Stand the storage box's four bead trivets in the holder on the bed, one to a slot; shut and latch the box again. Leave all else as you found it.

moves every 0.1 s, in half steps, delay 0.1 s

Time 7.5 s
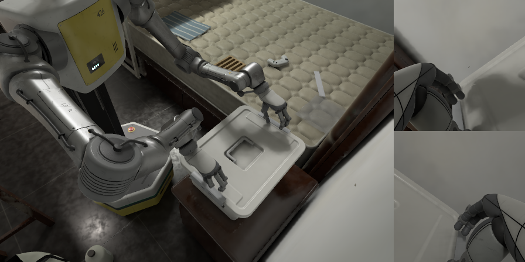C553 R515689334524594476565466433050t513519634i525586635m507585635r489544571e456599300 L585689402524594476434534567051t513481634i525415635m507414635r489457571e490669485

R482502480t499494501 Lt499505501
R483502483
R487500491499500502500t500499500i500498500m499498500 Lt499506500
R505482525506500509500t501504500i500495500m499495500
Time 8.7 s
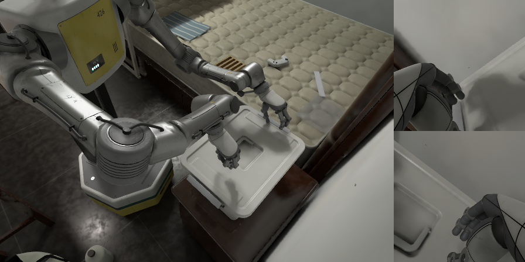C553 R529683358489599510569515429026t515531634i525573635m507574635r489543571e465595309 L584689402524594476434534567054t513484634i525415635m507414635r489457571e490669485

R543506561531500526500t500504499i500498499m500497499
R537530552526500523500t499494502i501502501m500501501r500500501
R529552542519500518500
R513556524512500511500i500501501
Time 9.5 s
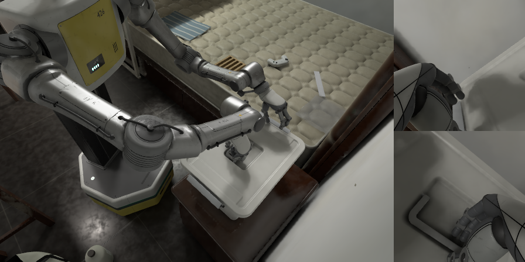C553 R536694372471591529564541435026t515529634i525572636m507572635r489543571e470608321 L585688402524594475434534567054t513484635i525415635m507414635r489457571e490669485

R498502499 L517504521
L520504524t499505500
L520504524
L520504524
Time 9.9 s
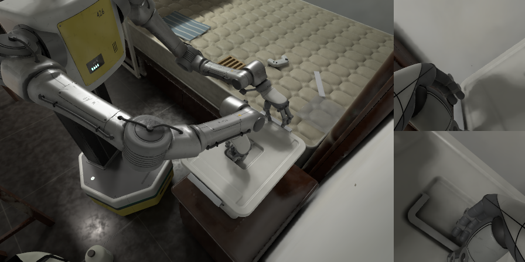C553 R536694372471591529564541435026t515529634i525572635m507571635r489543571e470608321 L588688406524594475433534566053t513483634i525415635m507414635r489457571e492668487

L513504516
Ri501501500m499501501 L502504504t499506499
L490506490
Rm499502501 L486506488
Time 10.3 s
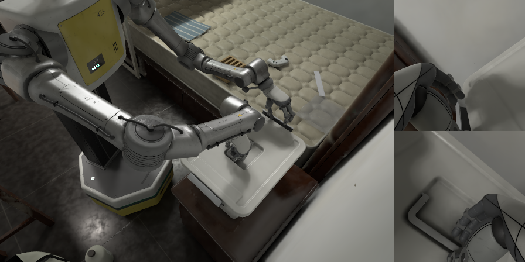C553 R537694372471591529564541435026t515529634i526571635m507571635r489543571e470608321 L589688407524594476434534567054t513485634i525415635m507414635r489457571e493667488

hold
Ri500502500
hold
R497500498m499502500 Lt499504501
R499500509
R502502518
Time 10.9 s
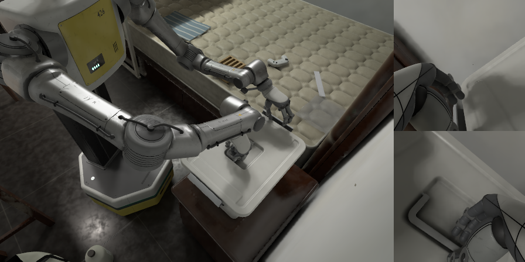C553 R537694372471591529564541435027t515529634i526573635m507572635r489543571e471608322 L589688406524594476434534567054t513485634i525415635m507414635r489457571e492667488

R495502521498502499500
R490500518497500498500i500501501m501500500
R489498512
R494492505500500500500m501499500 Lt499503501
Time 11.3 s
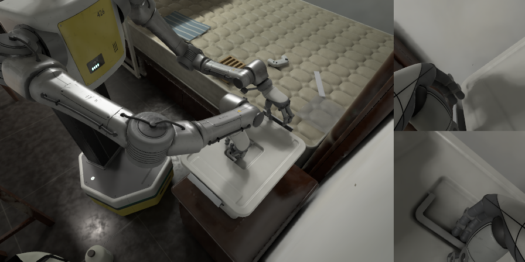C553 R536694376472592527564539434028t515529634i526573635m506574636r489543571e472608324 L588688406524594476434534567055t513485634i525415635m507414635r489457571e492667488

R497488501503500502500
R500482500507500505500i500498500m500497499
R502478497509500508500
R505478493510500510500i500497500m500496499 Lt500503500
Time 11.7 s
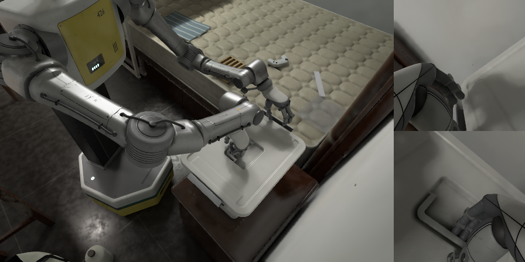C553 R536691376470591530563542435029t515530634i526575636m507575636r489543571e472607323 L588688406524594476434534567054t513485635i525415635m507414635r489457571e493667488

R507478490511500512500i500497499m500496499
R510480490510500510500i500496499m500496499 Lt500502499
R518486495498500496500m500496499
R522494503484500481500i499496499m500496499
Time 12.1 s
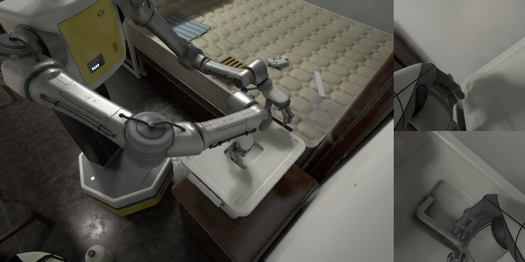C553 R538687374464586536560550438027t515529634i526573636m507573636r489543571e472607323 L588688406524594476434534567054t513485634i525415635m507414635r489457571e492667488

R518506512472500473500
R512518518470500470500i500501500m500501500
R508522520470500470500
R507522517472500471500m500502500e518504541 Lt499503501
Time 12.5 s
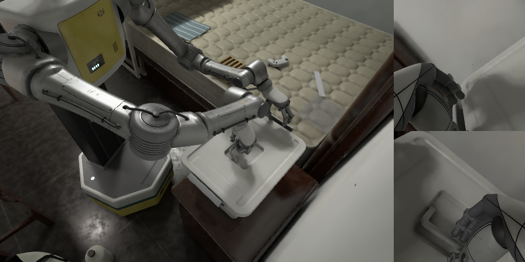C553 R542690376481596519567527431025t515529634i525571635m507571635r489543571e475603329 L588689406524594476434534567053t513484633i525415635m507414635r489457571e492667487

R509514508475500476500
R508506496479500481500
R513494485486500485500
R515486481491500492500
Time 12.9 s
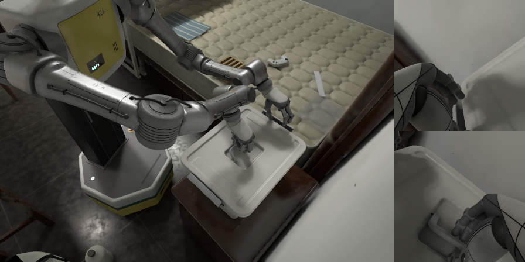C553 R545693376497600503570504429026t515529634i526572635m507572635r489543571e477602334 L588688406524594476434534567053t513483634i525415635m507414635r489457571e492667487

R519476476495500497500 Lt499504500
R519472476
R521472476 Lt499505500
R519476479
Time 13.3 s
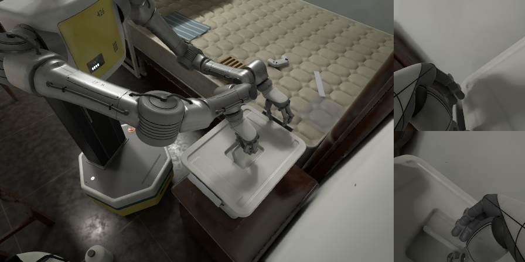C553 R549688372499600500570500428027t515529634i526572635m507572635r489543571e478599333 L588689406524594476434534567053t513483634i525415635m507414635r489457571e492667487

R507484490
R492492502
hold
R494498501
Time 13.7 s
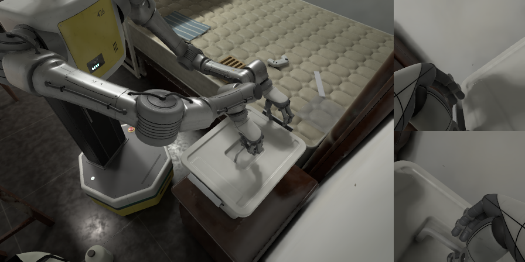C553 R550686371500600500570500429027t515529634i526572635m507572635r489543571e477598332 L588689406524594476434534567053t513483634i525415635m507414635r489457571e492667487

Lt499506500
Rt501504500i500497500m500497500
Rt501505500i500495500m500496500 Lt499506501
Rt501505500m500496500
Rt501504500i500495500m500496500
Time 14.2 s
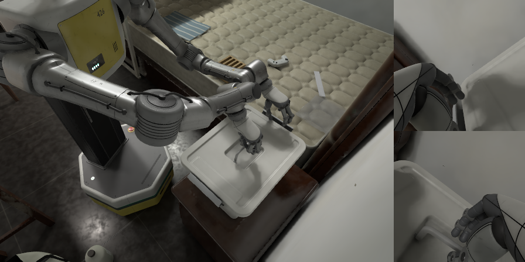C553 R550686371500600500570500428019t516533634i526568635m507569635r489543571e477598332 L588688406524594476434534567054t513484634i525415635m507414635r489457571e492667487

Rt501504500i500495500m500496500
Rt501504500i500495500m500496500 Lt499505500
Rt501504500i500495500m500496500
Rt501504500i500495500m500496500
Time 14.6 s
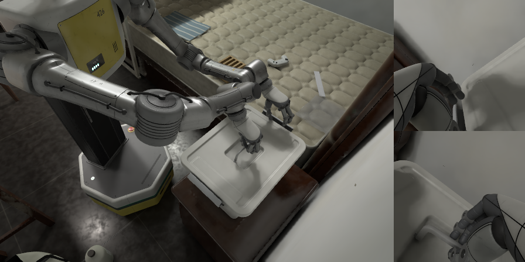C553 R550686371500600500570500429010t516537634i526562635m507564635r489543571e477598332 L588688406524594476434534567054t513484635i525415635m507414635r489457571e492667487

Rt501504500i500495500m500495500
Rt500499500i500499500m500495500
Rm500495500 Lt499504500
Rt501509497i499495498m499498498
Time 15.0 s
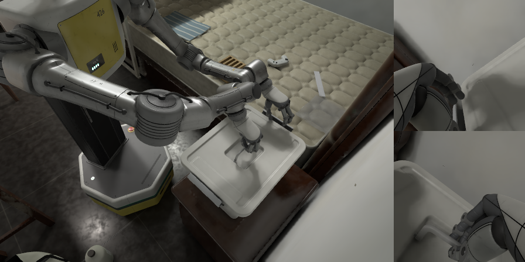C553 R550685371500600500570500428006t516537635i526560636m507559636r489543571e477598332 L588688406524594476434534567054t513485634i525415635m507414635r489457571e492667487

Rt502518494i498491497m499496497r500500497
Rt503524492i497489496m499494496
Rt502522492r500500497 L498486503502500501500t500498500i500503500m500503500
R498496499t502520492m500492496r500500497 L499450509505500503500t501494500i500507500m500507500
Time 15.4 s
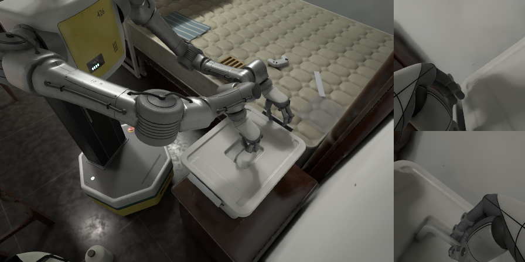C553 R550686371500600500570500428003t517540634i526559636m507560635r489544568e477598332 L588688406524594476434534567054t513484634i525415635m507414635r489457571e493667488

R498492499t502520493i498488495r500500497 L502422518510500510500t502490500i500510500m500510500
R498484499t502520493r500500497 L504418529517500517500t502488500i500511500m500511500
R498476499t502520493m499492496r500501497 L507424539521500522500t502490500i500505500m500505500e564440505
R499470497t502520492r500501497 L509428543523500523500t501496500i500505500m500505500
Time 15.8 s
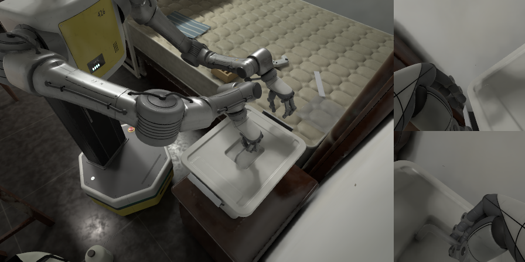C553 R550684371499600500570500428003t517540634i527559636m508559635r489544565e477596331 L589675411516598485431522569032t515474634i525426635m507426635r489457571e503658490

R499456497t502520492r500501497 L509430543525500524500i500501500m499500500
R499438497t502520492 L509432543525500524500t500496498i500504499m499503499
R498426499t502520492r500501498 L509432543525500524500t500499500i500501500m500501500
R497424501t502520492 L508432545525500524500t500496500i500502500m500502500
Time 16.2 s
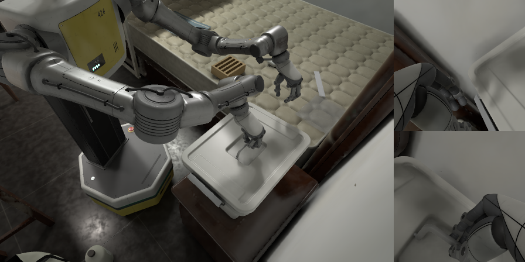C553 R551675370500600500570500428003t517540634i527559636m507560635r489545562e477589329 L591662421499600501430498571024t515469634i525430635m506429635r489457571e515644491

R497438501t502520492r500502499 L506444533521500519500t500491498i499504499m500504499r500499498
R497466498t502520493 L501470516t500501500i500499500m500500501r500499500
Rt502520493 Lt499503501i500498501m500499501r500500501
Rt502520493
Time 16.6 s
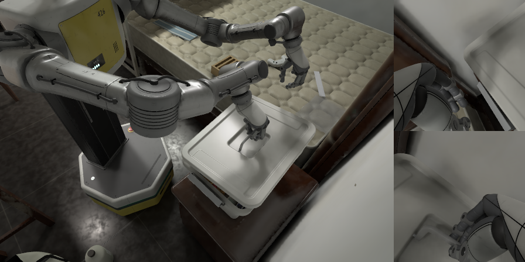C553 R550665370500600500570500428003t517540634i527558636m507560635r489547560e477584328 L592653427488599512431483570019t516466633i525431635m507431635r489456570e520636489

Rt502520492 L497498501500500500500
Rt502520492
Rt502520492
R496496499t502520492
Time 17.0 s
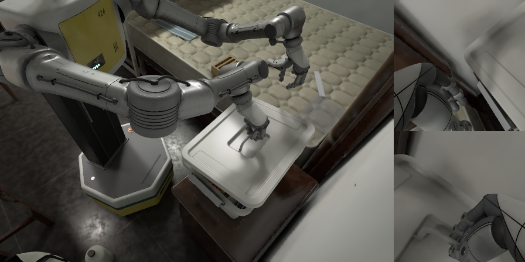C553 R551665370499600500570500428003t517540634i527558636m507560635r489547560e477584328 L592653427488599512431483570024t515469635i525429636m507429636r489457572e520636489

Rt502520493
Rt502520493
Rt502520493
Rt502520492
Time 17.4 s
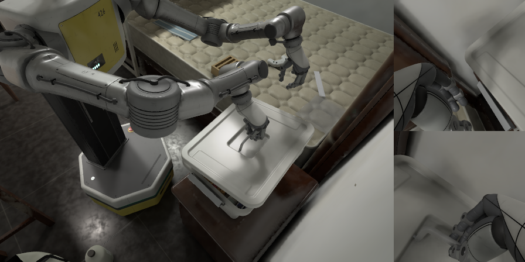C553 R550665370499600500570500429003t517540634i527558635m507560635r489547560e477584328 L592653427488599512431483570024t515469635i525429636m507429636r489457572e520636489

R491496496t502520492 L495498497
R458492476t502520492 L486502485502500501500
R422488454t502520493 L477506474505500503500
R402486437t502520493 L471508465505500506500
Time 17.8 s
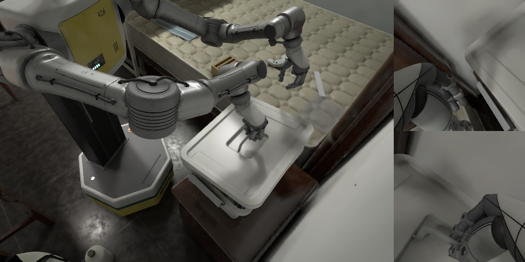C553 R546665368500600500570500429003t517540634i527558635m507560635r489547560e473582321 L590654425487598513431482570024t515469635i525429636m507429636r489457572e520637488

R399488435t502520493e444486415 L471508465505500506500
R402490435t502520492 L471510468504500505500
R404490434499502502500t502520492 L473510469505500503500
R404490431t502520492 L473510469507500505500
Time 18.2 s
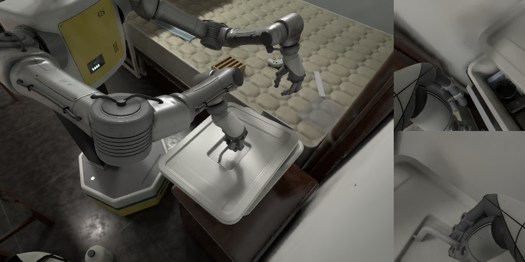C553 R526663355500600500570500429003t517540634i527558635m507560635r489547560e461578304 L585657419483597516432477569024t515469635i525429636m507429636r489457572e520638483

R404492431t502520493 L471510468507500505500
R406494428501504503500t502520492 L471508468504500505500
R407494426t502520492 L471510468504500505500
R407496426500504500500t502520492 L473510469505500506500
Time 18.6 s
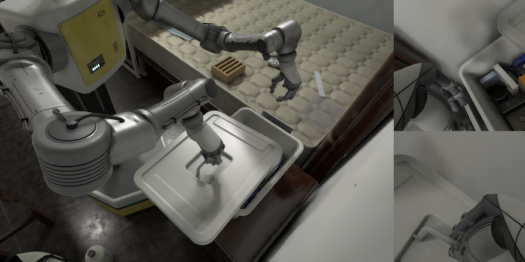C553 R507662340500600500569500427003t517540634i527558635m507560635r489547560e445575291 L579659412480596520432472568024t515469635i525429636m507429636r489457572e519639478

R409496425500504500500t502520493 L473510469505500506500
R409496425t502520492 L473510469504502505500
R410496426499504502500t502520492 L473510469505500503500
R411496429t502520492 L473510469505500503500
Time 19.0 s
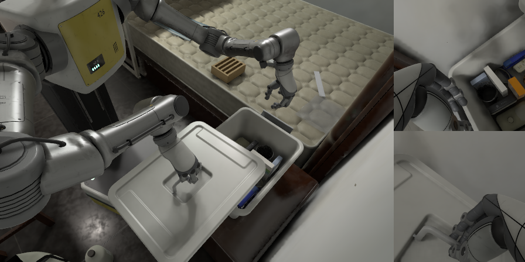C553 R488662325501600500567500426003t517540634i527558635m507560635r489547560e423572279 L574662406476594524434466567024t515469635i525429636m507429636r489457572e519640473

R412496427499504502500t502520493e387480470 L473510469505500506500
R412496427t502520493e382474477 L473510472505500506500
R412494427499504502500t502520492 L472510471504500505500
R411494429t502520492 L472512471505500503500
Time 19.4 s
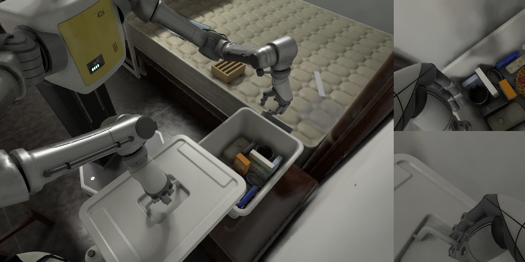C553 R471661310500600500565500424003t517540634i527558635m507560635r489547560e398567274 L568664399473592528435461566024t515469635i525429636m507429636r489457572e518640468

R411496429499504502500t502520492 L472512471504500505500
R413494428500504500500t502520492 L474510470504500505500
R412494430500504500500t502520492 L474510470505500506500
R411494429500504500500t502520492 L473512472507500505500
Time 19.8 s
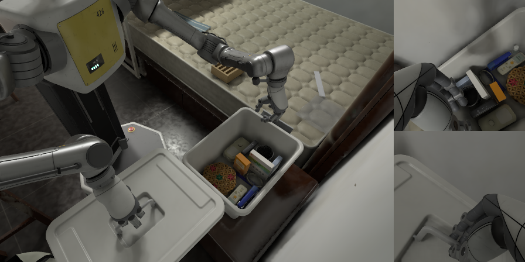C553 R452661295500600500563500423003t517540634i527558635m507560635r489547560e370563277 L563667393470590531437457564024t515469635i525429636m507429636r489457572e517641462

R417496433t502520492 L475510473505500503500
R446494458500502500500t502520493 L484506484
R479496485t502520493
Rt502520492 L501500503
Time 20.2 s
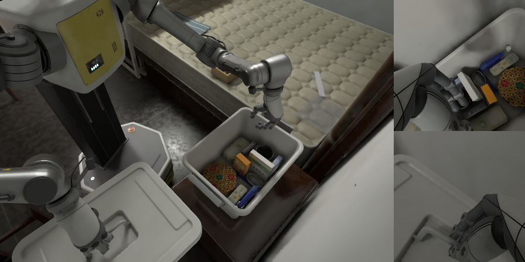C553 R438661283500600500562500422003t517540634i527558635m507560635r489547560e354560283 L558668388468588534438453563024t515469635i525429636m507429636r489457572e516641458

Rt502520492
Rt502520492
Rt502520492
R499494504t502520492 L498496503
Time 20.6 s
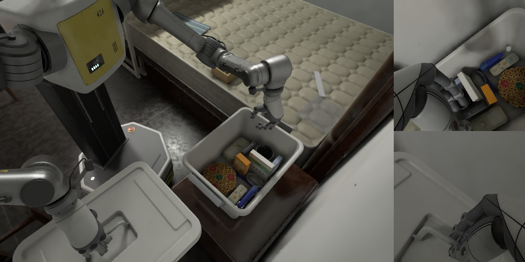C553 R439661283500600500562500422003t517540634i527558635m507560635r489547560e354560282 L559668388468588533438453563024t515469635i525429636m507429636r489457572e516641458

Rt502520492
Rt502520492 L499498504
Rt502520492
Rt502520493 L498498503
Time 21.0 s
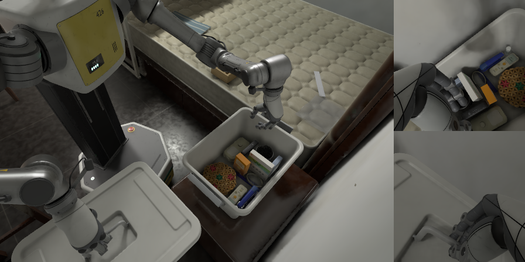C553 R439661284500600500562500422003t517540634i527558635m507560635r489547560e354560282 L558668388468589533438453563024t515469635i525429636m507429636r489457572e516641458

Rt502520493i496488495
Rt502520492 L490512486499496497500
Rt502520492 L475536456497488491500
Rt502520492 L459556433496482485500
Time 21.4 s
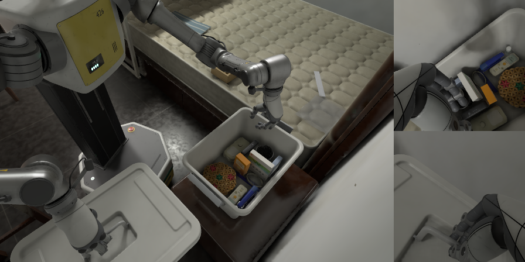C553 R439661284500600500562500422003t517540634i525559636m507560635r489547560e354560282 L557670386468589532436454562024t515469635i525429636m507429636r489457572e514643456

Rt502520492 L455562425495480482500
Rt502520492 L458570430495482482500
Rt502520492 L463580441497484483500e475522476
Rt502520492 L471590454496486488500e490510490
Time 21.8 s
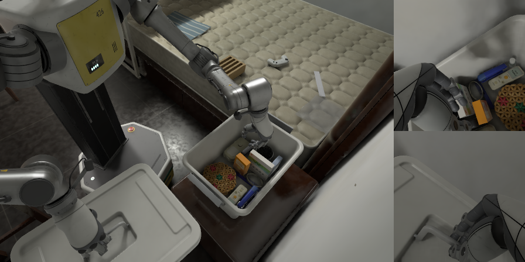C553 R439661284500600500562500422003t517540634i525559636m507559635r489547560e354560282 L549684371475593526423464553024t515469635i525429636m507429636r489457572e507650449

Rt502520492 L481598468497490491500e493508495
Rt502520492 L488604482e483516493
Rt502520493 L493608493e475524490
Rt502520493 L497610501498498499500e472524488
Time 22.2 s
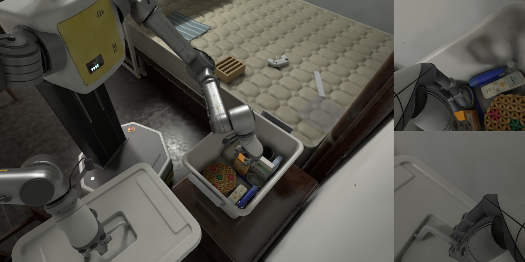C553 R439661284500600500562500422003t517540634i525559636m507559635r489547560e354561282 L546705364478594524419468549024t515469635i525429636m507429636r489457572e504653448

Rt502520493 L499610504
Rt502520492 L499586504
Rt502520492 L499544504
Rt502520492
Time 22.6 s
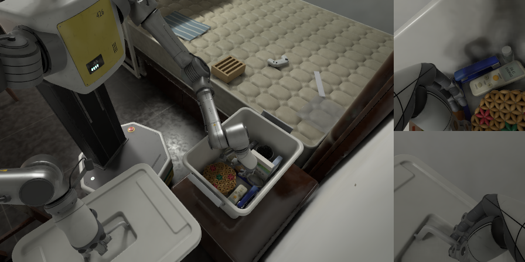C553 R439661284500600500562500422003t517540634i525559636m507559635r489547560e354561283 L545725364478594524418468548024t515469635i525429636m507429636r489457572e499656445

Rt501520492
Rt501520493
Rt501520493
Rt501520493
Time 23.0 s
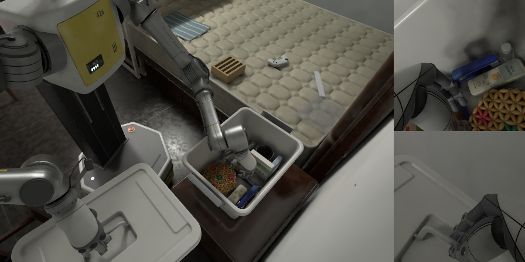C553 R439661284500600500562500422003t517540634i525559636m507559635r489547560e354561282 L546725365478595524418469548024t515469635i525429636m507429636r489457572e499656445

Rt501520492 L502500501
Rt501520492
Rt501520492
Rt501520492
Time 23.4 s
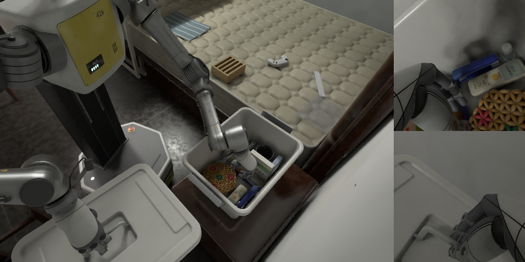C553 R439661284500600500562500422003t517540634i525559636m507559635r489547560e354561282 L546725364478595524418469548024t515469635i525429636m507429636r489457572e499656445

Rt501520493
Rt501520493 L501502503
Rt501520493 L501526503
Rt501520492 L498550503
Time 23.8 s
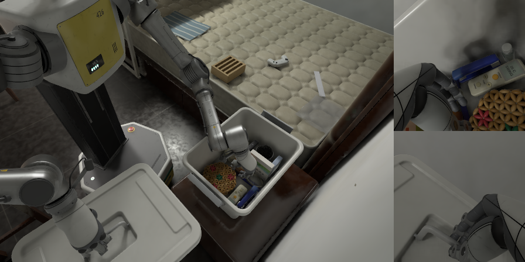C553 R439661284500600500562500422003t517540634i525559636m507559635r489547560e354561282 L546726364478595524418469548024t515469635i525429636m507429636r489457572e498656444

Rt501520492 L496550502
Rt501520492 L494532501
Rt501520493i498488496 L491514503
Rt500520493 L485504504
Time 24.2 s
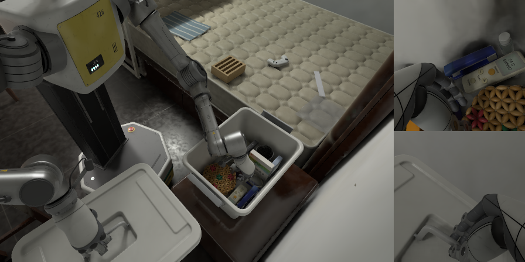C553 R439661284500600500562500422003t517540634i525559636m507559635r489547560e354561282 L546735365478595524418469548024t515469635i525429636m507429636r489457572e496658442

Rt500520492 L484498506
Rt500520492 L482498505
Rt500520492i497489495 L480498494i500501499
Rt500520492 L482498480
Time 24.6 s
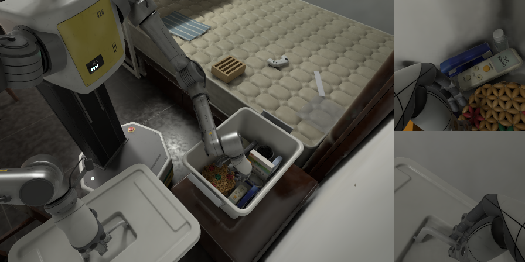C553 R439661284500600500562500422003t517540634i526558636m507560635r489547560e354561283 L542735365478595524418469548024t515469635i525429636m507429636r489457572e494660444

Rt500520492 L480498472
Rt500520493 L481498475
Rt500520493 L486498485i501501500
Rt500520493 L489498498
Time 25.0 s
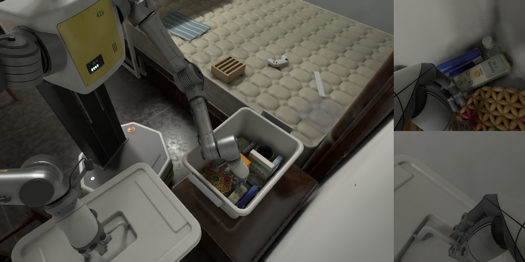C553 R439661284500600500562500422003t517540634i526558636m507559635r489547560e354561282 L539735360478595524418469548025t515469635i525428635m507429636r489457572e493659439

Rt500520493 L492500504i501504500
Rt500520492 Li500505499
Rt500520492
Rt500520492 Li499506499
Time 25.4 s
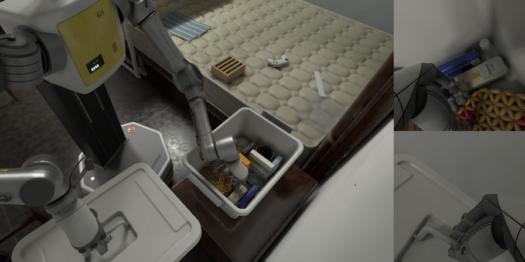C553 R439661284500600500562500422003t517540634i526558636m507559635r489547560e354561282 L538735360479595523418470548026t515469635i526427636m507429636r489457572e492659439

Rt500520493 Li499506499
Rt500520493 L496498502499500502500i499507499
Rt500520493m499493497 L498496503499498504500i499507498
Rt500520493 L497494505497500508500i499507498
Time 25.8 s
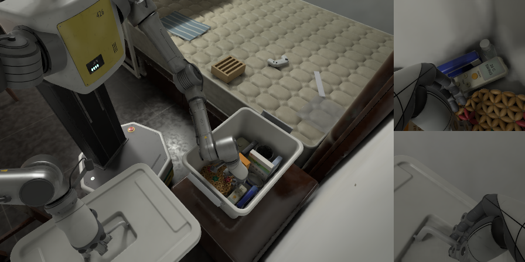C553 R439661284500600500562500422003t517540634i526558636m507559635r489547560e354561282 L538735360478595523418469548025t515469635i526428636m507429636r489457572e493659439

Rt500520492 L497488505493502510500i499507498
Rt500520492m499492496 L497482508490506515500
Rt500520492 L499474509486508520500
Rt500519493 L500470510483508525500i500507499
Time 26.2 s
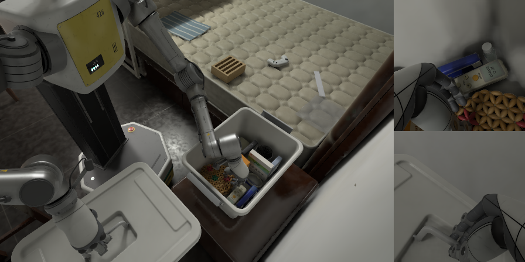C553 R439661284500600500562500422003t517540634i526559636m507560635r489547560e354561283 L538732360471594519421465551024t515469635i525429635m507429636r489457572e495659443

Rt500519492 L499468512480508530500e528488527
Rt500519492 L498466513478508531500
Rt500520492 L496466512478508531500i499506498
Rt500520493 L494470513478506531500
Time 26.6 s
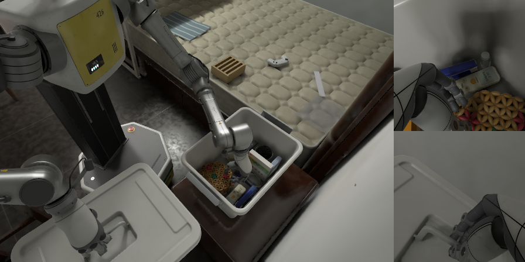C553 R439661284500600500562500422003t517540634i526558636m506559635r489547560e354561282 L538726361454588508432459560024t515469635i526430636m507429636r489457572e500657449

Rt500520493 L491472513477502533500
Rt500520493 L488478514476498532500
Rt500520493 L486482513475494529500
Rt499520493 L486486513477486523500i500503500
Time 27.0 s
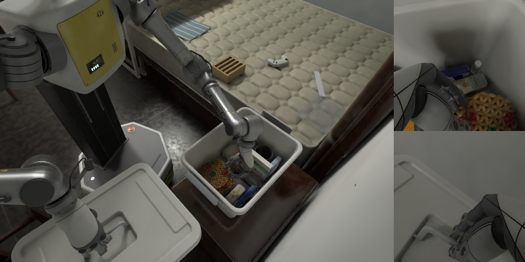C553 R439661284500600500562500422003t517540634i526558636m506559635r489547560e354561282 L536720362436577495441456568023t515470635i525432635m507429636r489457572e501658454

Rt499520493 L484490513481476516500
Rt499520492 L483494510489466509500i500502500
Rt499520492 L483498507495462504500i499501500
Rt499520492 L485500504502462501500
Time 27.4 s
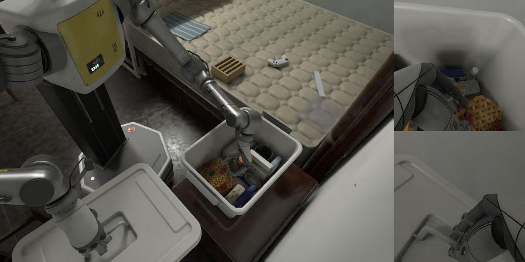C553 R439661284500600500562500422003t517540634i526558636m506559635r489547560e354561283 L533718363433569474433458561023t515469635i526432635m507429636r489457572e494666462

Rt499519493 L486502503507462500500i499500500
Rt499519493 L488500499516464499500e484512509
Rt499519493 L488500496524468497500e502498497
Rt499520493 L492500494531478497500i501501499e519484476
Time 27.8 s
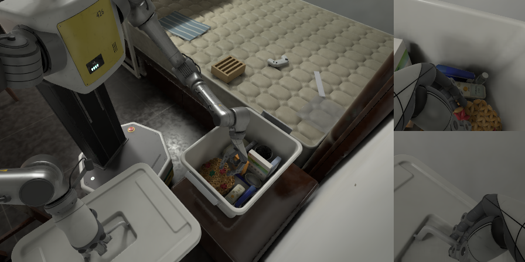C553 R439661284500600500562500422003t517540634i526558636m506559635r489547560e354561282 L532718362442573463419455538024t515469635i525430635m507429636r489457572e490669464

Rt499519493 L493500493537486499500e535470463
Rt499520493 L492502494540496498500m500501499e542460453
Rt499520493m500493497 L493502495540504498500
Rt499520493 L492502497533508498500i499500501m500503499
